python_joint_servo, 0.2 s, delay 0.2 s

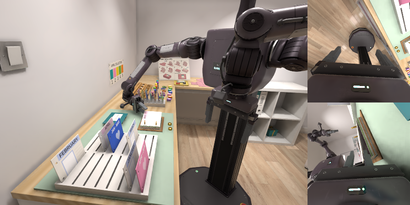R joints 62 77 -115 71 -45 89 -87, 314 -373 62, -1 99 -17, -17 -17 -97, 28. L joints 121 45 -115 117 -76 28 159, 397 161 222, -15 -10 -98, -1 -99 10, 110. Torso joints 718. Base. Camera 839 348 465, -59 -72 -36, -78 63 3
right.servo_j([1.088, 1.339, -2.002, 1.244, -0.780, 1.550, -1.511])
right.gripper.move(0.028)
left.servo_j([2.120, 0.784, -2.013, 2.039, -1.320, 0.496, 2.772])
left.gripper.move(0.110)
torso.move(0.718)
base.move(0.000, 0.000, 0.000)

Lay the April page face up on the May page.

right.servo_j([1.221, 1.295, -2.235, 1.130, -0.713, 1.677, -1.522])
left.servo_j([2.121, 0.785, -2.013, 2.040, -1.319, 0.496, 2.772])
